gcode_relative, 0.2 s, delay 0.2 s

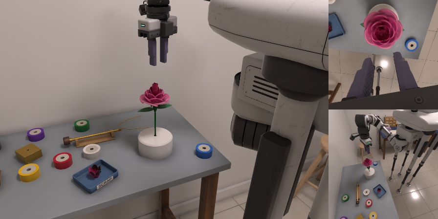R 601 -4 335, -1 0 -100, 10 -99 0, 32. Base. Camera -34 492 588, 69 -56 -46, -63 -78 1

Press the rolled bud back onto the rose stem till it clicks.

M2
